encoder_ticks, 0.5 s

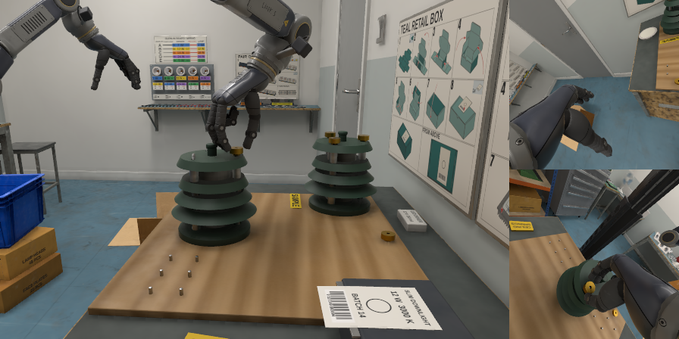R joints 27 66 -86 42 90 -107 -149, 477 -237 194, 0 0 -100, -97 26 0, 27, tips 15 26 125, 24 68 126, 6 68 125, -10 40 66, -21 39 59. L joints 18 9 0 119 11 -92 -14, 436 274 289, 0 0 -100, -100 0 0, 96, tips 15 12 123, 21 -106 124, 4 -106 125, -13 -107 122, -28 -104 102. Torso joints 758. Base. Camera 67 -813 321, 60 76 -25, 79 -62 0
2358,2798,1068,2524,3070,834,358,27,15,26,125,24,68,126,6,68,125,-10,40,66,-21,39,59,2250,2146,2053,3399,2170,1005,1884,96,15,12,123,21,-106,124,4,-106,125,-13,-107,122,-28,-104,102,758,0,0,2048

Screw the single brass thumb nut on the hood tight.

2356,2791,1071,2514,3068,843,365,16,15,30,125,24,61,126,6,62,126,-10,40,66,-21,39,59,2250,2146,2053,3398,2171,1005,1884,96,15,12,123,21,-106,124,4,-106,125,-13,-107,122,-28,-104,102,758,0,0,2048
